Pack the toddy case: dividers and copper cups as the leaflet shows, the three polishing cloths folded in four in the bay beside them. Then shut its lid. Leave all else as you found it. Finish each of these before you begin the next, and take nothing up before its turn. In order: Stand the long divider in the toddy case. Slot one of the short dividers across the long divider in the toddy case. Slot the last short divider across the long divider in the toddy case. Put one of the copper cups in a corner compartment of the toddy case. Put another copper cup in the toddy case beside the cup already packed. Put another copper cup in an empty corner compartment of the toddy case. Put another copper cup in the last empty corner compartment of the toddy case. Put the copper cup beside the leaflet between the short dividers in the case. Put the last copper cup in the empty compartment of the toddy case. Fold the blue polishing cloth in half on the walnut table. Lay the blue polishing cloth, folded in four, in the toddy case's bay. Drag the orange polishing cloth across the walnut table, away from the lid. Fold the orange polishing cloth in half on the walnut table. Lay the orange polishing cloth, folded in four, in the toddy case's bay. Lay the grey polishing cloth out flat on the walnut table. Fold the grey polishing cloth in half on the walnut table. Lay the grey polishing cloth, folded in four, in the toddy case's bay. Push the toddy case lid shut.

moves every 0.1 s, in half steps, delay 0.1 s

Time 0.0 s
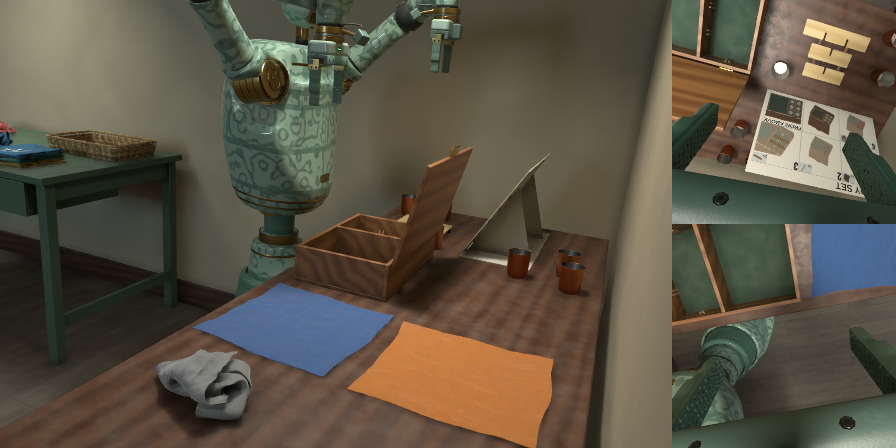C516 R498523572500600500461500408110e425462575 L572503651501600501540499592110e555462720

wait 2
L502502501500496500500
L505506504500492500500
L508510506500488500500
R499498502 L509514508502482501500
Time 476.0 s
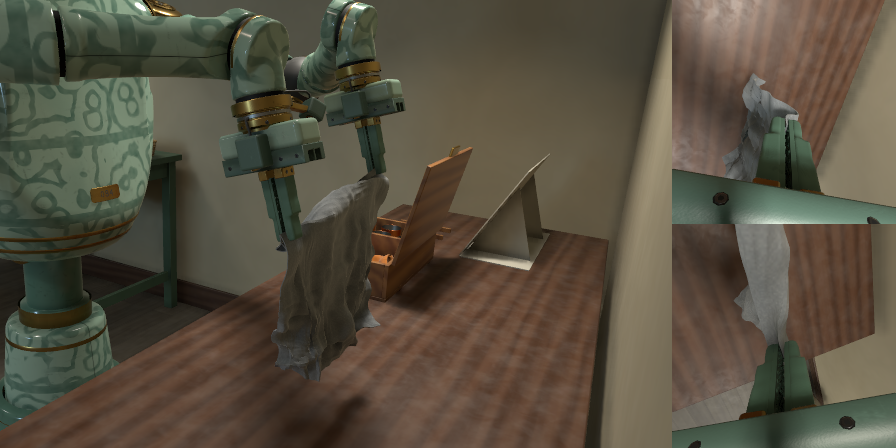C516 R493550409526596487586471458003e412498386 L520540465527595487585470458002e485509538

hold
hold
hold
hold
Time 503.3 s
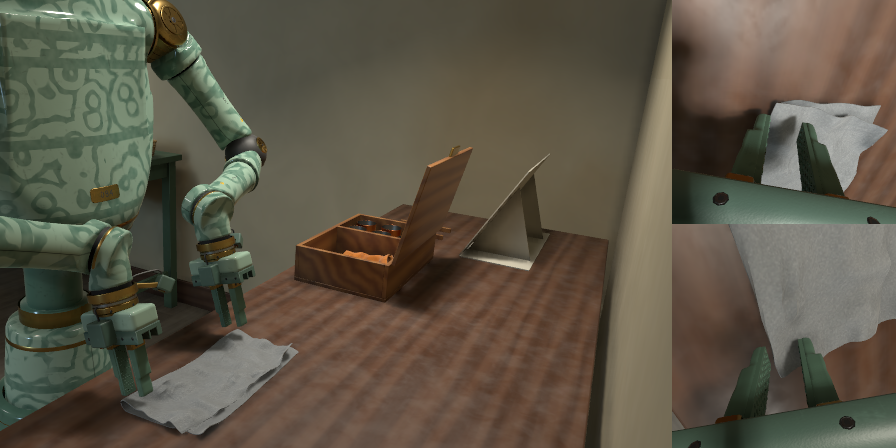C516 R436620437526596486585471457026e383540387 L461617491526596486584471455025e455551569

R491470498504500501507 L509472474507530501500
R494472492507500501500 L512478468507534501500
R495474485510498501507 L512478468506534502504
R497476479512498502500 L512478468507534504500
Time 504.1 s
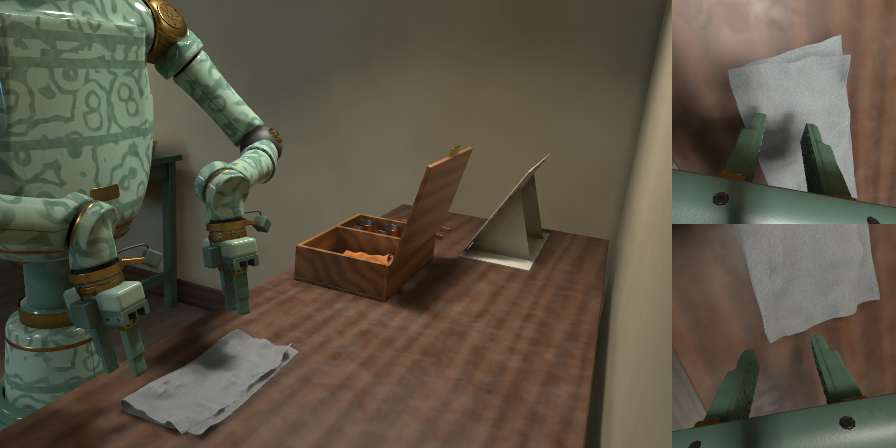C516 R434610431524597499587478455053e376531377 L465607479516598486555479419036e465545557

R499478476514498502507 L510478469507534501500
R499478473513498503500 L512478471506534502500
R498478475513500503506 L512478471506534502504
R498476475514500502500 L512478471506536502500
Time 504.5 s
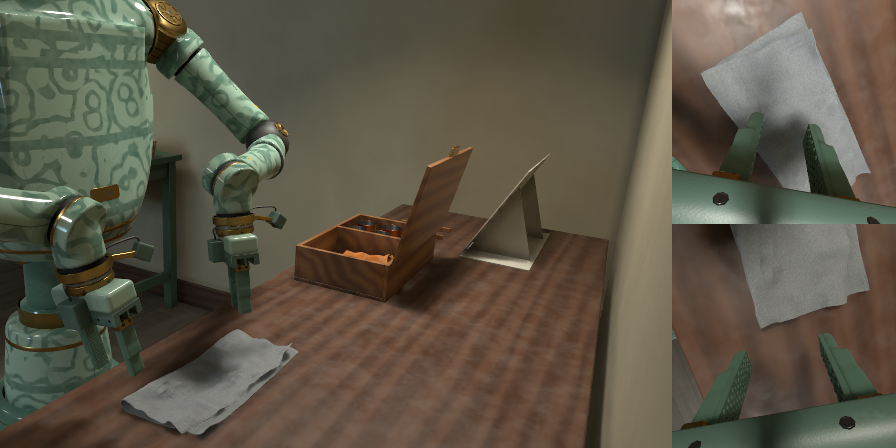C516 R434605425523597509588484454066e371525373 L468603473511599487534484407040e469542550

R498478475514498502507 L512478471506536502500
R498478475514498502500 L512478471506534502500
R498478475514498502507 L512478471506534502504
R497476476514498502500 L512478471507534501500
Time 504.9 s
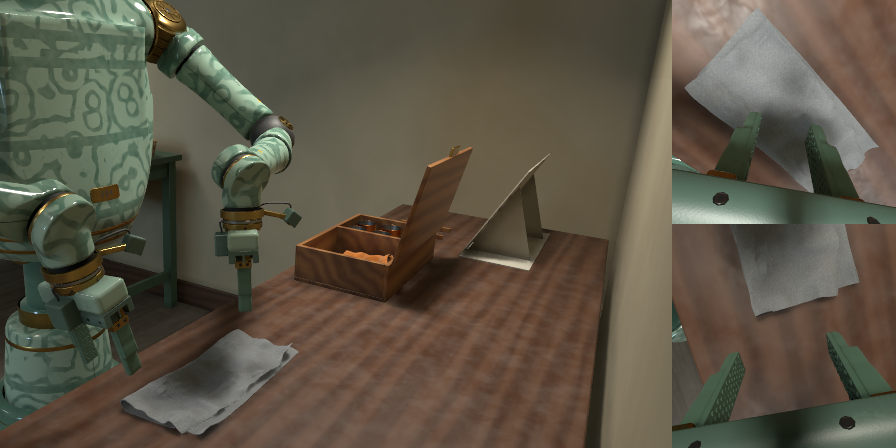C516 R433601420521596519588490454080e366519369 L470598466506599490509489401044e472538543

R499476476514498502507 L512478471507534501500
R498476475514498502500 L512478471506534502500
R498478475514498502506 L513478472506534502503
R498476475512498502500 L513478472506536502500
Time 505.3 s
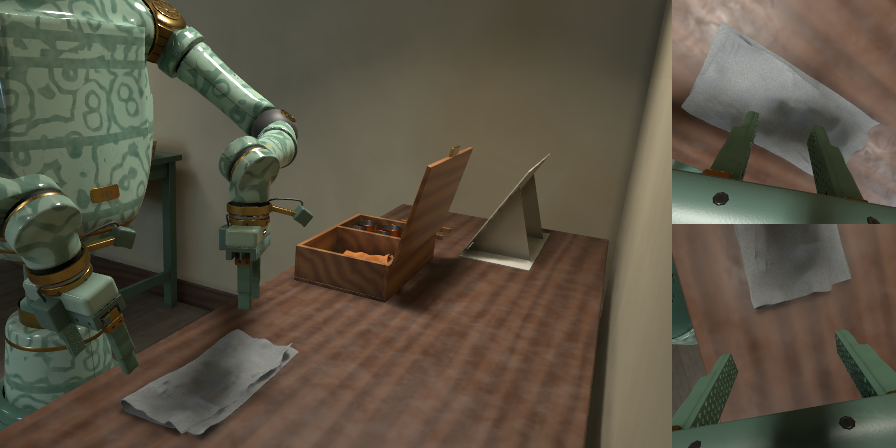C516 R433596414520594529589495455093e362515367 L473594460503600494485494401047e473534535

R499476476512498502505 L511478472506534502500
R497480479512500502500 L511480475506530500500
R497484482512500502500 L510484479504526501500
R499486486509500502500 L507486485504520501500
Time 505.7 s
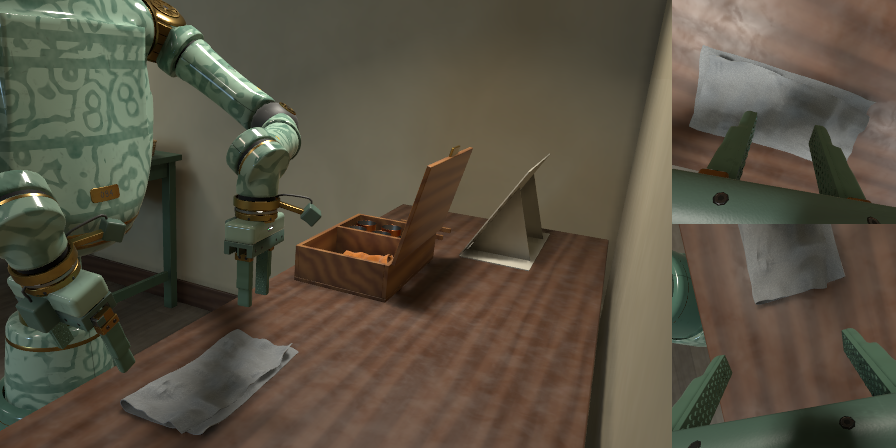C516 R432592409518591537589500455098e359512366 L476590454501600498462499408047e474530527

R499490492504498501500 L505490491503512500503
L501496496500506500500
R500498500501500498503
hold
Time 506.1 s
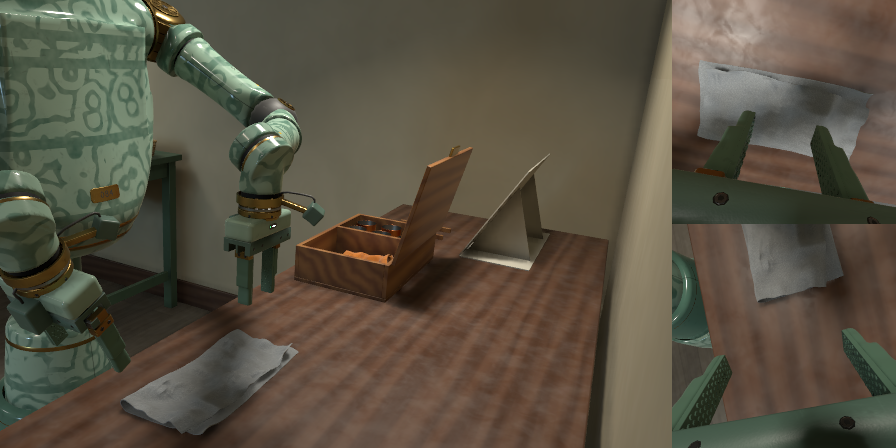C516 R432590408517590540590502456098e358512366 L476589453500600500454500411050e473529525

R500500500500500500500
hold
hold
R499498502
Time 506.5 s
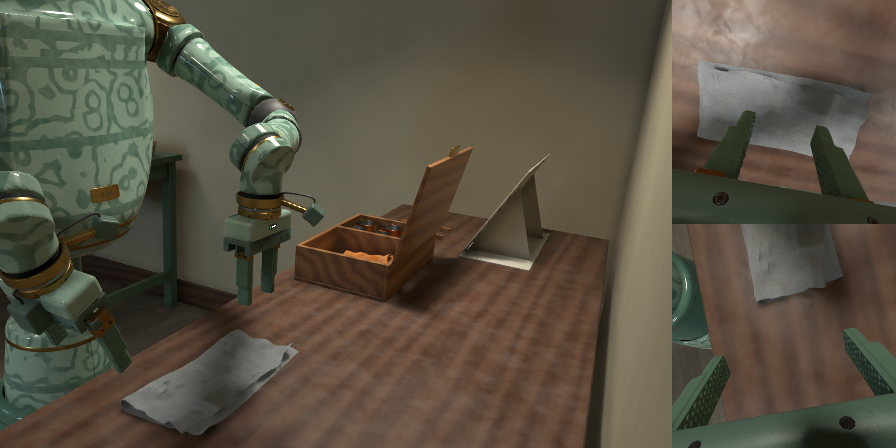C516 R432590408518590540590502456101e358512366 L476589453500600500454500411050e473529525

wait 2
L492512504
L483526504
L472544508501498498500
L465556510
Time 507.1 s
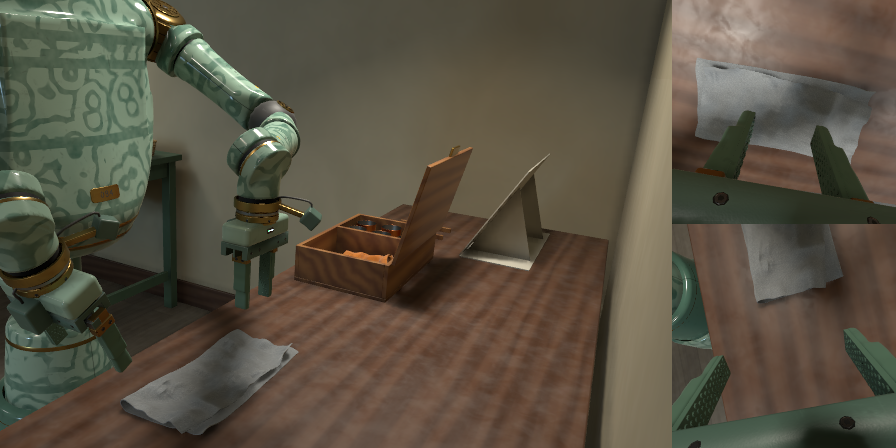C516 R432590408518590540590502456101e358512366 L474592453500600500455500411050e472532526

L458566512500498500500
L456574515500498500500
L458580512
L465580510500498500500
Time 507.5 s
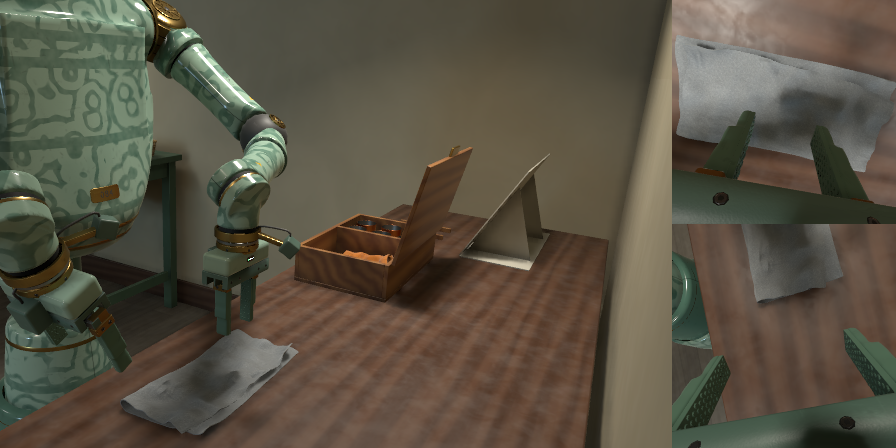C516 R432590408518590540590502456101e358512366 L466607456500600500456500410050e466540527

L479574506
L492564504
L499548502
L502532501
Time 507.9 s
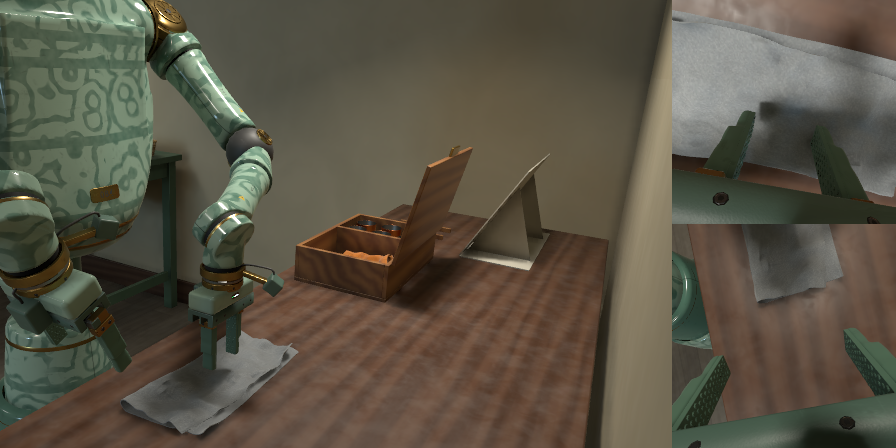C516 R432590408518590540590502456101e358512366 L462621457500600501457500410050e461545526

L502516501
hold
hold
L499500502
L499502502
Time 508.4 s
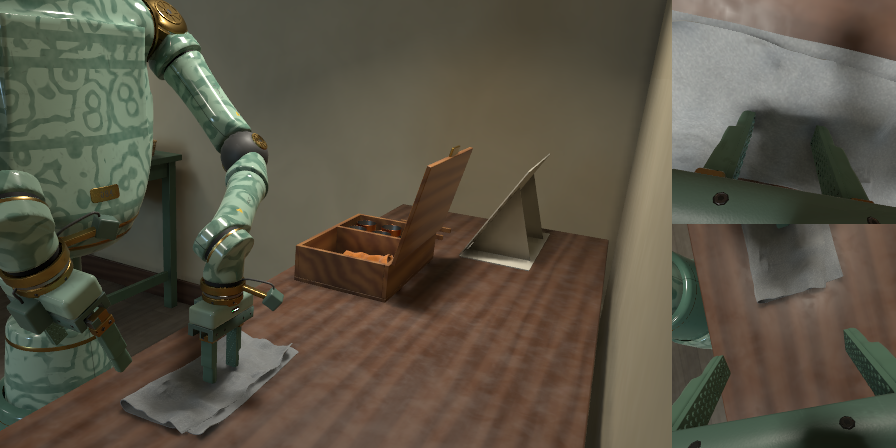C516 R432590408518590540590502456101e358512366 L462624457500600500457500410050e460546525

L500504500
L500506500
L498506499
L498506499
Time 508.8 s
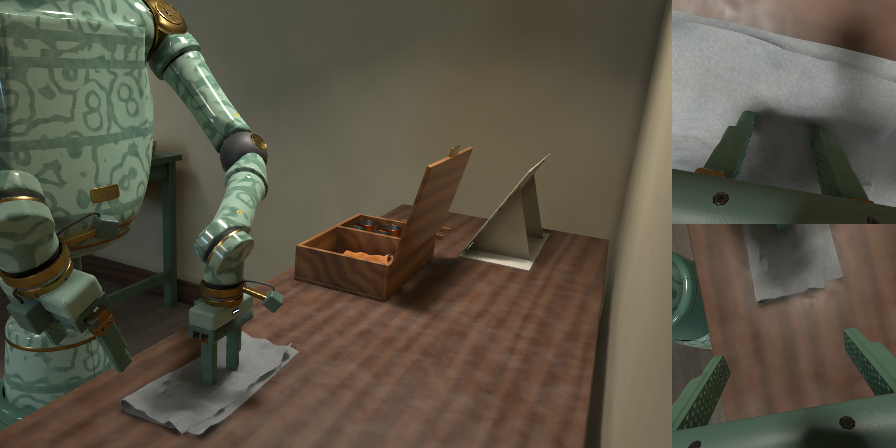C516 R432590408518590540590502456101e358512366 L462626457500600500457500410050e459546525

L500506500500500500497
L500508503500500500509
hold
hold
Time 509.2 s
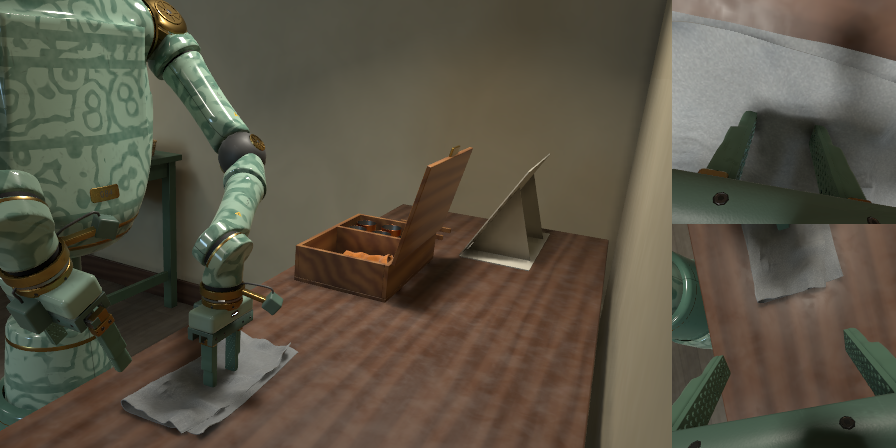C516 R432590408518590540590502456101e358512366 L462626457500600500456501410049e459546524

L500506503
R500500500
L500506503500500500496
hold
hold
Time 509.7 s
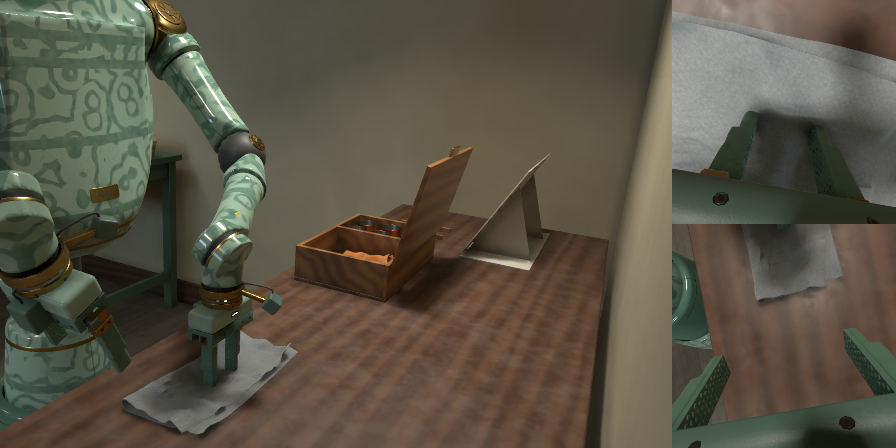C516 R432590408518590540590502456101e358512366 L462626457501600501456501410046e459546524

hold
L499504502499500502495
hold
L499506502500500500496
hold
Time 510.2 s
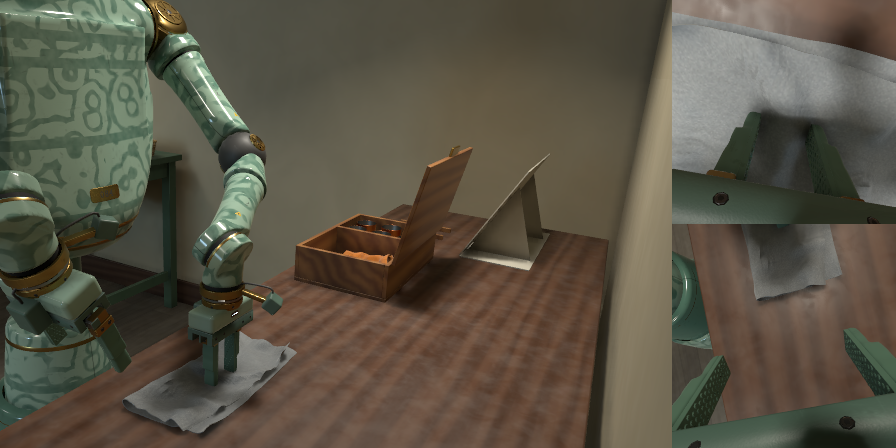C516 R432590408518590540590502456101e358512366 L462626457500600501456501410037e459546524

L499506502500498500496
hold
L500506503499500502496
hold
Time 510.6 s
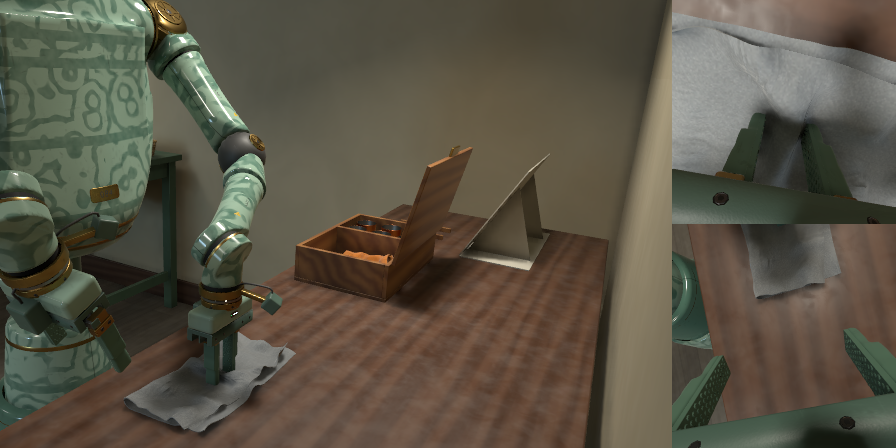C516 R432590408518590540590502456101e358512366 L462626457501600501457501410030e459546524

L500506503500500500495
hold
L499506502500500500496
hold
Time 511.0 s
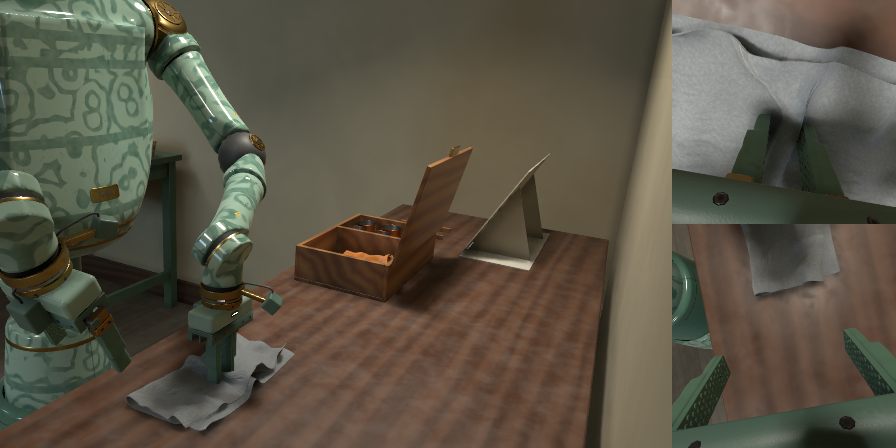C516 R432590408518590540590502456101e358512366 L462626457501600501456501410021e459546524

L499506502499500502496
hold
L500504503500500500495
hold
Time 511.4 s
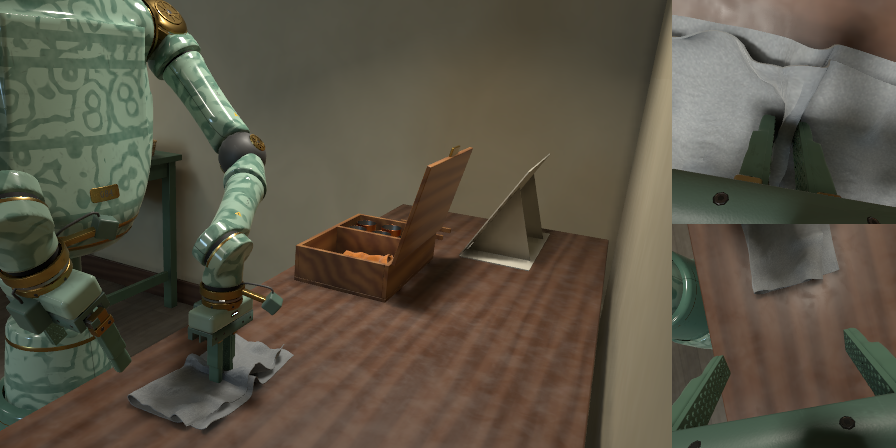C516 R432590408518590540590502456101e358512366 L462626457500600500456500410013e459546525

L499506502500498500493
L499506502500498500493
L500506503500500500495
L500506503500500500495
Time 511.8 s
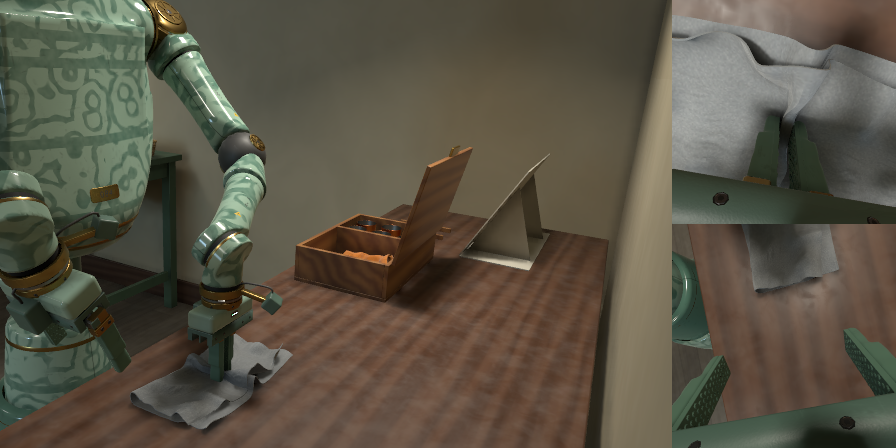C516 R432590408518590540590502456101e358512366 L462626457501600500457501410009e459546524

L500506503500500500495
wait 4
L500496500
L500492503
L500482503
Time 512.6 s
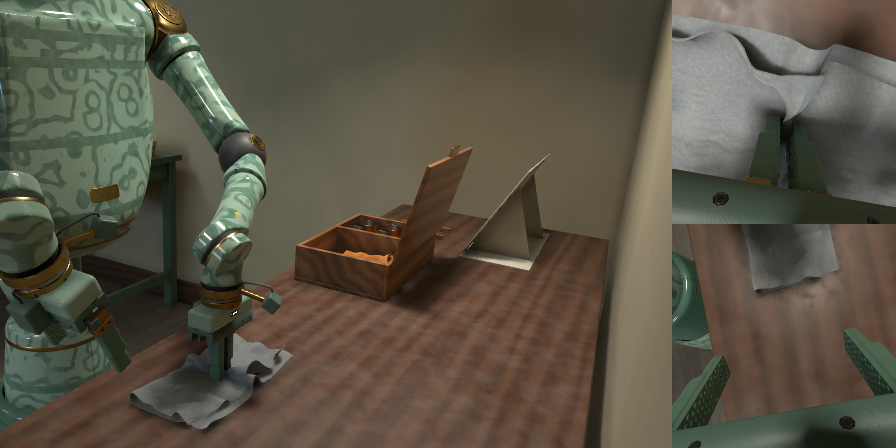C516 R432591408518590540590502456101e358512366 L462625457501600500457501410009e459546525

L499472502
L500466500
L500468500
L499468502
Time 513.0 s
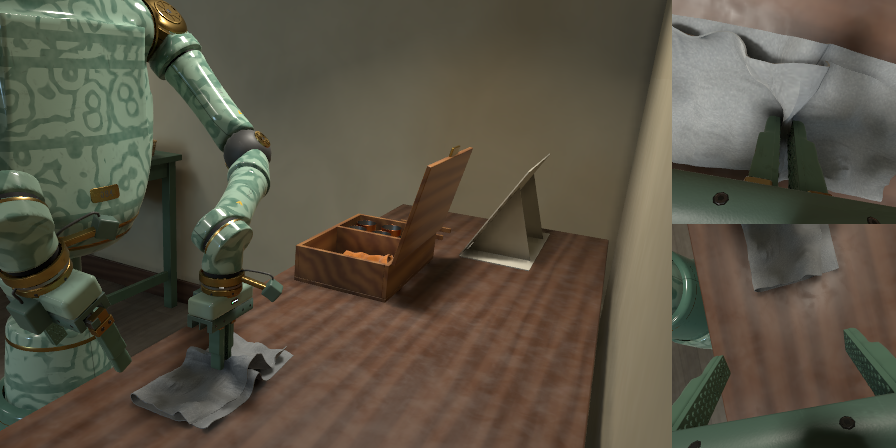C516 R432590408518590540590502456101e358512366 L462619457501600500457500410009e462544527

L499468502
L500474500
L500484500
hold
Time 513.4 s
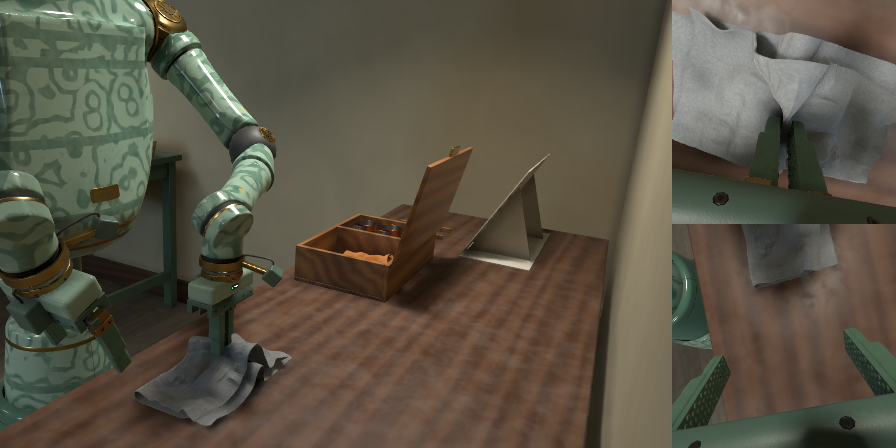C516 R432590408518590540590502456101e358512366 L462614457501600500457500410009e464543527

hold
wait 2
L500506500
L500514500
L499526502
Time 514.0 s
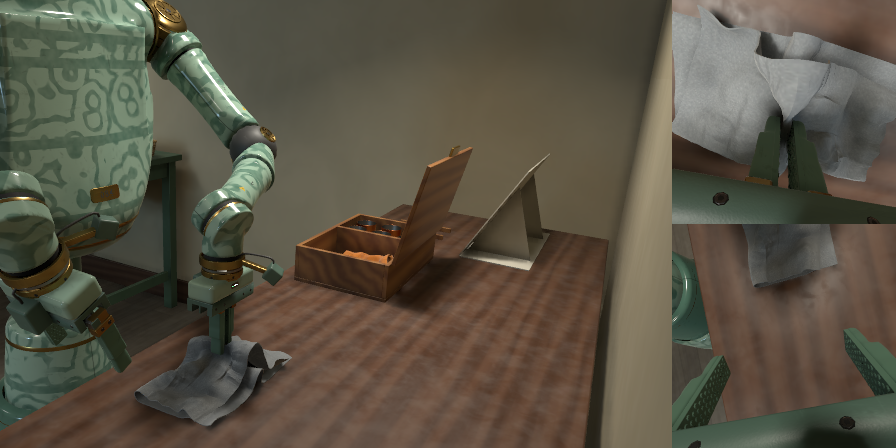C516 R432590408518590540590502456101e358512366 L462615457501600500457501410009e463543527

L499532502
L500536500
L500534500
L500526500
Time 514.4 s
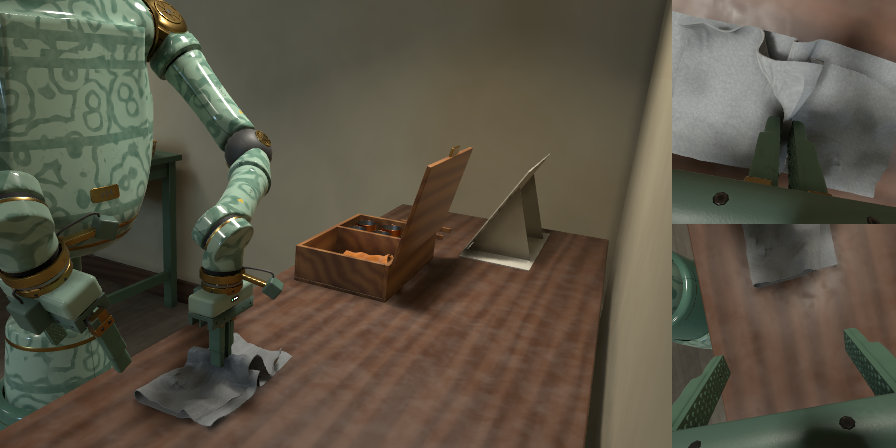C516 R432590408518590540590502456101e358512366 L462622457500600501457501410009e460545526

L499518502
hold
hold
L500500500
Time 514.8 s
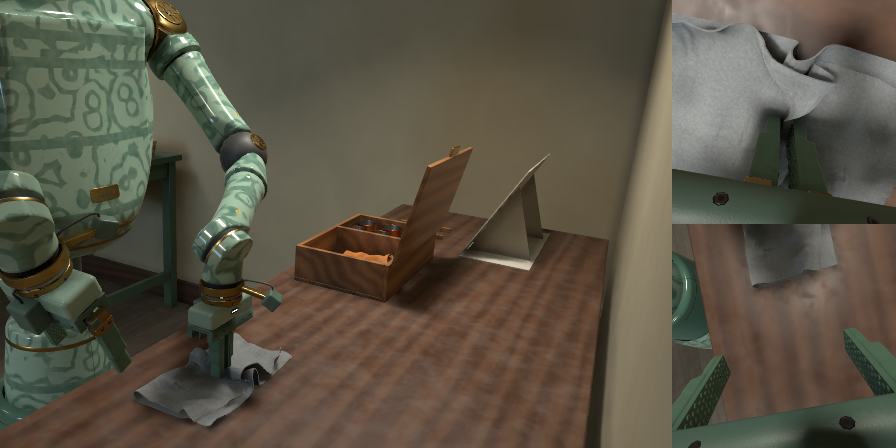C516 R432590408518590540590502456101e358512366 L462625457501600500457501410009e459546525

hold
L500500500500500500510
L500498500500500500507
hold
hold
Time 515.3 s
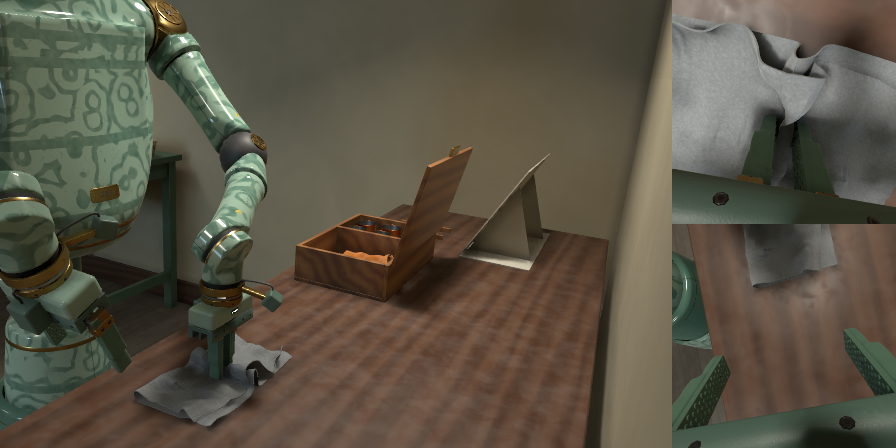C516 R432590408518590540590502456101e358512366 L462625457501600500457501410016e459546525

L499500502500500500507
hold
L500502500
L500502500
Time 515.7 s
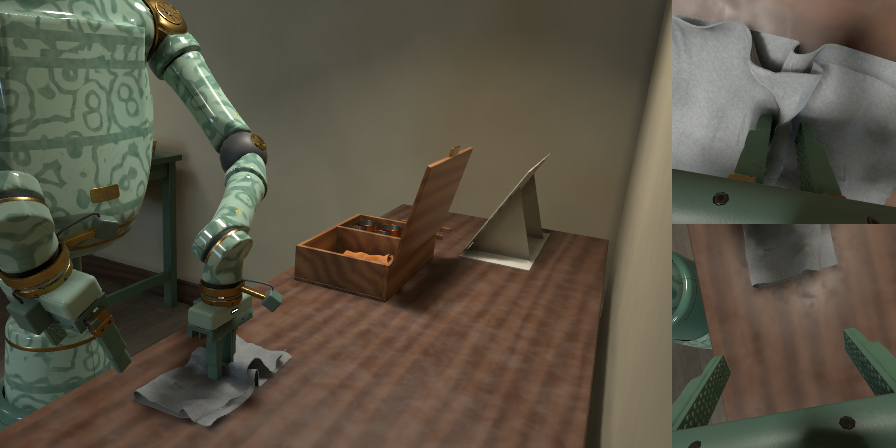C516 R432590408518590540590502456101e358512366 L462625457501600500457501410023e459546525

L500502500500500500507
L499502502
L499502502500500500507
hold
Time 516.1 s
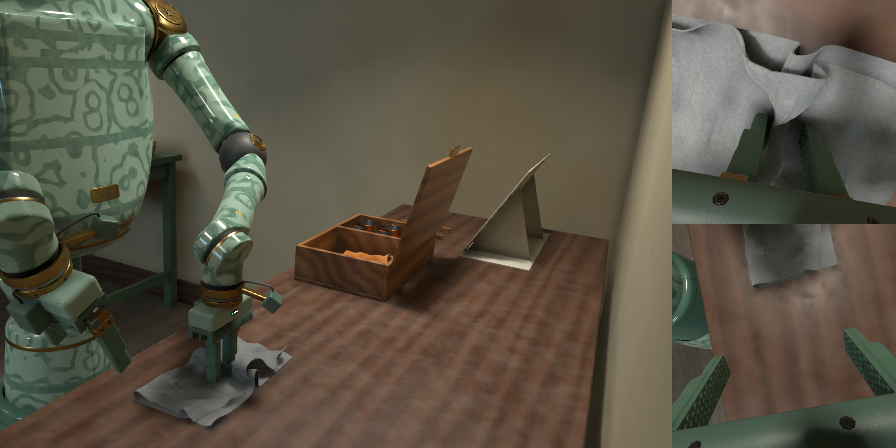C516 R432590408518590540590502456101e358512366 L462626457501600501457501410037e459546525

L500500500500500500507
L500502500
L500502500500500500506
hold
